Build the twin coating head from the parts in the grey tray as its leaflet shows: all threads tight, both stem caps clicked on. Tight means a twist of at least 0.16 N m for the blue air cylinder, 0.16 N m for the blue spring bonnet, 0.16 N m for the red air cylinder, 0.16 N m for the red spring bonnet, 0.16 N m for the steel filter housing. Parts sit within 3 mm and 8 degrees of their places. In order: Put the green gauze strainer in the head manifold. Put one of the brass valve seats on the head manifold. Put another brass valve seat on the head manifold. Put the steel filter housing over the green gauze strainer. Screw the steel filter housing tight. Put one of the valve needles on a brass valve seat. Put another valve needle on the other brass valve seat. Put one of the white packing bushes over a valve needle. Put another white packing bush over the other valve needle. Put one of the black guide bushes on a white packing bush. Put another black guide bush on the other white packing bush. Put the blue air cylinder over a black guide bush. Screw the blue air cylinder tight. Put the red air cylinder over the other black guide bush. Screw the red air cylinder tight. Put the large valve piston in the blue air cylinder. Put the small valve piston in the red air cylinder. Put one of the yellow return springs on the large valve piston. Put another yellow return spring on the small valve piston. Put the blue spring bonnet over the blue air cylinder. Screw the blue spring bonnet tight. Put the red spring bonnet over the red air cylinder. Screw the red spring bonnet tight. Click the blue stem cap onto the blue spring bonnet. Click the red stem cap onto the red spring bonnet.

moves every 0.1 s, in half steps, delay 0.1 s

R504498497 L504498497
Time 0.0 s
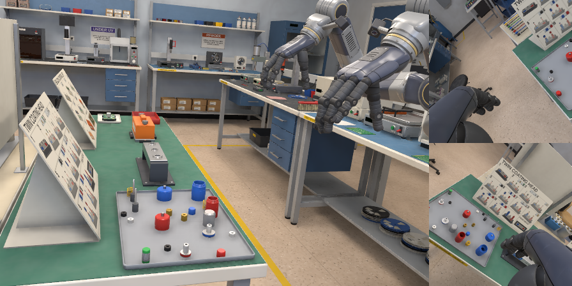C515 R553525518500600500404500473096t515488623i521606624m504606625r487607622l472604602e619524568 L561531415500600500596500527096t515512623i521394624m504394625r487393622l472396602e631530455

hold
L501494496500502502500
L499488492499502504500
L498480486497504507500e488502488
L495470483493506509500e480506479
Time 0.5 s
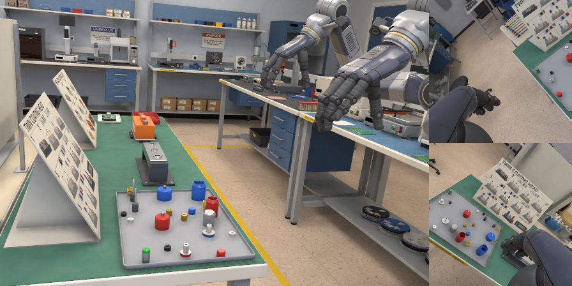C515 R553525518500600500404500473096t515488623i521606624m504606625r487607622l472604602e619524568 L561529415499600499597501526096t515512623i521394624m504394625r487393622l472396602e631529455

L494464477492506512500e478506475
L494458475490508514500e477506473
L493450473489512516500e472504466
L495444468485514517500e469502461
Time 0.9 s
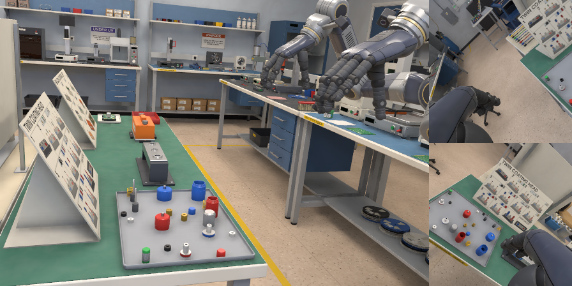C515 R553525518500600500404500473096t515488623i521606624m504606625r487607622l472604602e619524568 L558522410490599493597511520096t515512623i521394624m504394625r487393622l472396602e626531450

L494438466481514519500e468502457
L497434468477516520500e467504451
L501434469473520519500e466504443
L503434469467520518500e467504439
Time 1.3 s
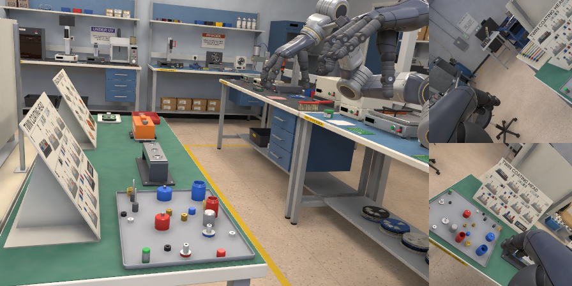C515 R553526518500600500404500473096t515488623i521606624m504606625r487607622l472604602e619524568 L556508403476595481596526507096t515512623i521394624m504394625r487393622l472396602e619531440

L505434471460520517500e468506430
L506438477456522514500e468504420
L509446480451524508500e471504414
L507456485446526505500e477502413
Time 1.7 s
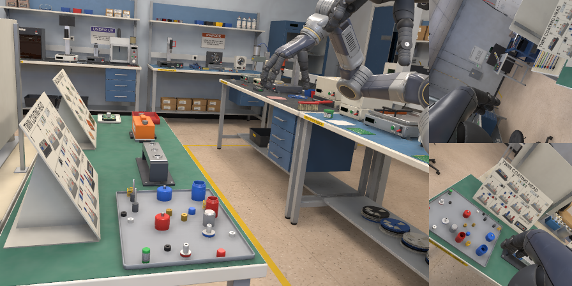C515 R553526518500600500404500473096t515488623i521606624m504606625r487607622l472604602e619524568 L556494397460582460592535482096t515512623i521394624m504394625r487393622l472396602e612532425

L508466488441526500500e482502410
L506478489443526498500e489502400
L504492485459524499500e497508389
L505500479489520506500e506508391
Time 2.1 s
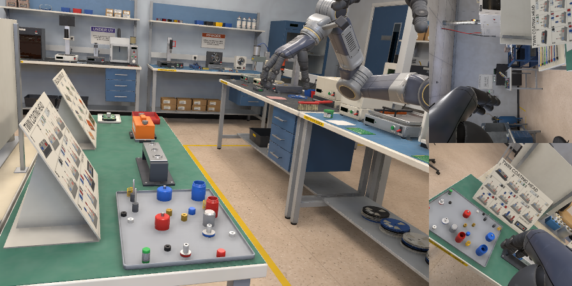C515 R553525518500600500404500473096t515488623i521606624m504606625r487607622l472604602e619524568 L556485394450559437585521452096t515512623i521394624m504394625r487393622l472396602e608532405

L510502474518516511500e513510398
L518498473539514516500e521510399
L527496469545510515500e531510395
L535500457540504509500e541504394
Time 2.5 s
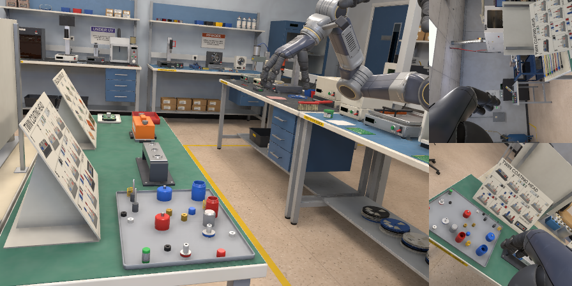C515 R553526518500600500404500473096t515488623i521606624m504606625r487607622l472604602e619524568 L557485389438558447577530443096t515512623i521394624m504394625r487393622l472396602e611534382

L539506443527498502500e549500394
L541516430517492495500e559494396
R502498500 L542522428513488492500e568494401
L545528429510486490500e574496410
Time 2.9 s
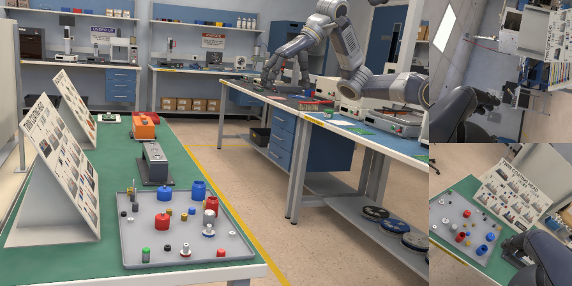C515 R553525518500600500404500473096t515488623i521606624m504606625r487607622l472604602e619524568 L564488378437567460577543452096t515512623i521394624m504394625r487393622l472396602e622534359

L547534433510486488500e580494419
L550536435512486486500e588492424
L554540438513484483500e592488433
L557544442515484483500e596490443
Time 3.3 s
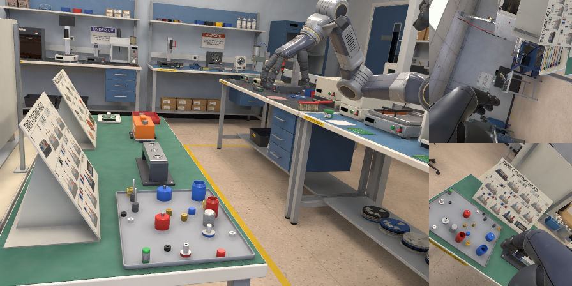C515 R553525518500600500404500473096t515488623i521606624m504606625r487607622l472604602e619524568 L574495364448575459585539464096t515512623i521394624m504394625r487393622l472396602e639533340

L560546447517484483500e595494453
L563546451517482483500e597494461
L564546457519482482500e596494469
L564546461519482482500e594494478
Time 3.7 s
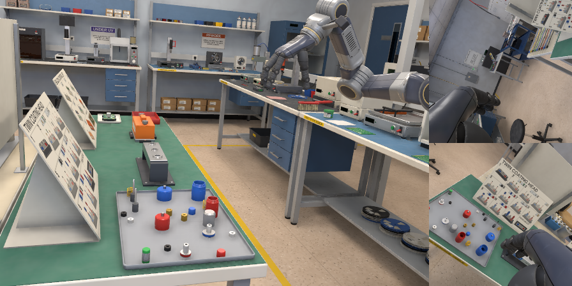C515 R553525518500600500404500473096t515488623i521606624m504606625r487607622l472604602e619524568 L588506352463585463593531479096t515512623i521394624m504394625r487393622l472396602e661531330

L563544467519482482500e589488487
L562542471522482484500e584488494
L561538477522482484500e579492497
L560536482520482486500e573494502
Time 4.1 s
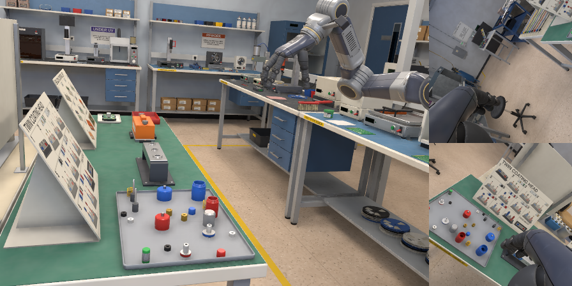C515 R553525518500600500404500473096t515488623i521606624m504606625r487607622l472604602e619524568 L602516345479594473598521496096t515512623i521394624m504394625r487393622l472396602e681529326

L556532484518482487500e568494505
L551530487518484489500e560496508
L547526492517484491500e557494511
L544522495515486491500e553492511
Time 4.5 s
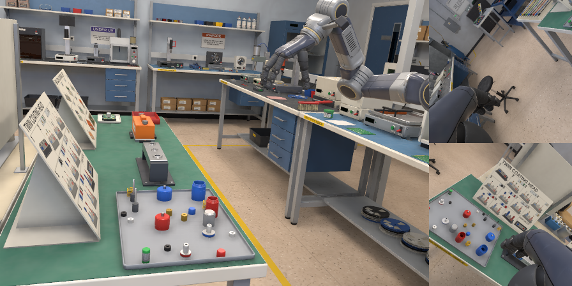C515 R553525518500600500404500473096t515488623i521606624m504606625r487607622l472604602e619524568 L614524342491598485599511512096t515512623i521394624m504394625r487393622l472396602e696529327

L538520498515488491500e544494511
L532516499513490494500e534496510
L526512500509490494500e526496508
L522510498508492497500e522496508
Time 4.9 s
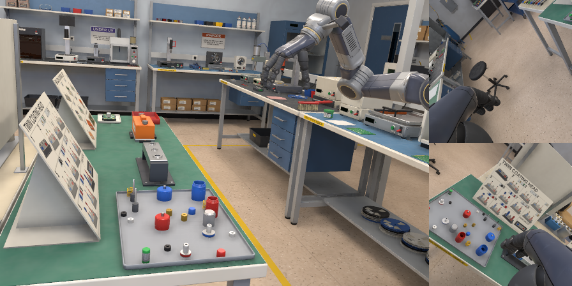C515 R553525518500600500404500473096t515488623i521606624m504606625r487607622l472604602e619524568 L622529341498600495598503522096t515512623i521394624m504394625r487393622l472396602e707527330

L516508499506496497500e519496507
L510504500504498499500
L506500501
hold
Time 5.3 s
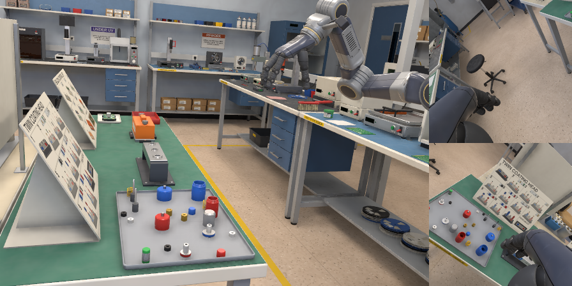C515 R553525518500600500404500473096t515488623i521606624m504606625r487607622l472604602e619524568 L626531341500600500597500526096t515512623i521394624m504394625r487393622l472396602e711527331

hold
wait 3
L504498501
hold
hold
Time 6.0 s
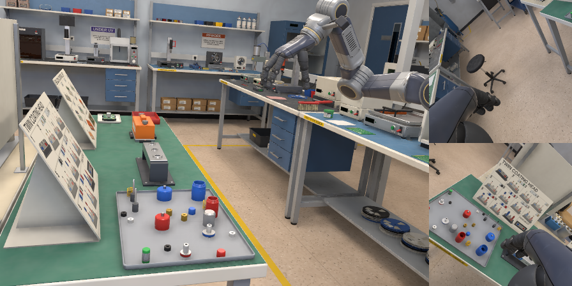C515 R553525518500600500404500473096t515488623i521606624m504606625r487607622l472604602e619524568 L626530341500600500597500526096t515512623i521394624m504394625r487393622l472396602e711527331

hold
R502496500 L502496502
R502484500e500486500 L502484502e496484499
R502468502e500470500 L502470500e498466500
R504458501e500460500 L502460500e500458500
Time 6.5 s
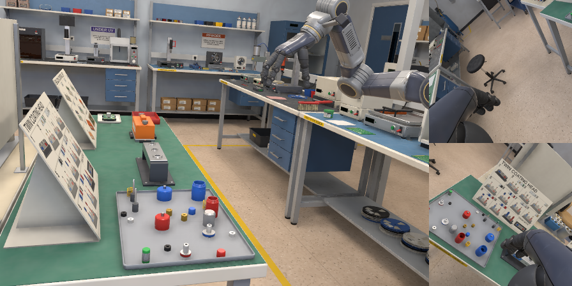C515 R553523518500600500404500473096t515488623i521606624m504606625r487607622l472604602e619523568 L626528341500600500597500526096t515512623i521394624m504394625r487393622l472396602e711526331

R504462501e500464500 L504462501e498462500
R502472502e500472500 L504472501e498472500
R502488500
hold
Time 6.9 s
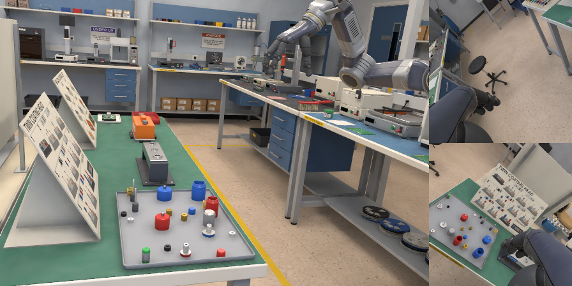C515 R553516518500600500404500473096t515488623i521606624m504606625r487607622l472604602e619515568 L626521341500600500597500526096t515512623i521394624m504394625r487393622l472396602e711518331

hold
hold
hold
B501499500
B505496500
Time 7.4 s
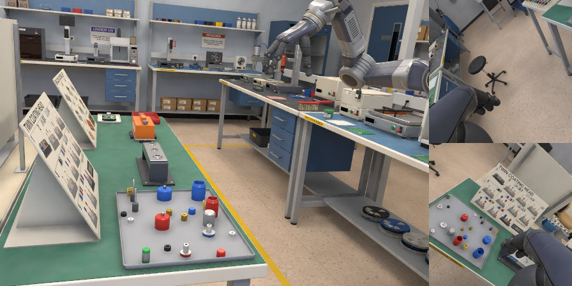C515 R553516518500600500404500473096t515488623i521606624m504606625r487607622l472604602e619515568 L626521341500600500597500526096t515512623i521394624m504394625r487393622l472396602e711518331

B511489500
B519482500
L493498507500500498500 B526476500
L491498508 B532470500
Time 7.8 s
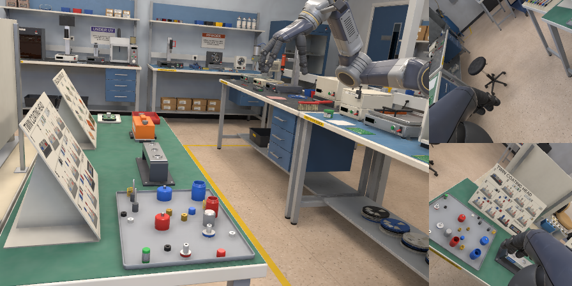C515 R549515520500600500404500473096t515488623i521606624m504606625r487607622l472604602e614515571 L622521343499600500597501526096t515512623i521394624m504394625r487393622l472396602e705518334

B537465500
B541461500
B545458500
B548455500
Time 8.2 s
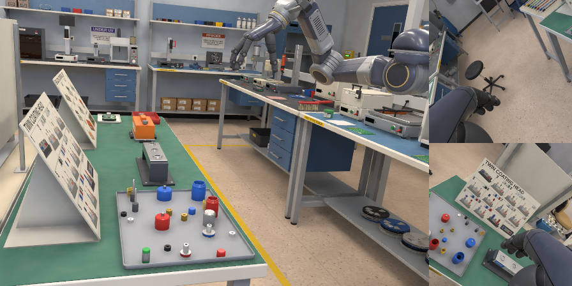C515 R528516530500600500404500474096t515488623i521606624m504606625r487607622l472604602e595515581 L601521354500600500597500526096t515512623i521394624m504394625r487393622l472396602e686518344

B549454501
B549454501
B549454500
B547455500
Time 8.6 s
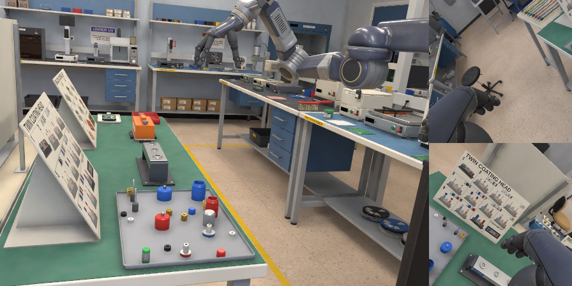C515 R502516544500600500404500473096t515488623i521606624m504606625r487607622l472604602e569515595 L576521368500600500596500526096t515512623i521394624m504394625r487393622l472396602e661518358

B544458500
B541462500
B536466500
B530472500
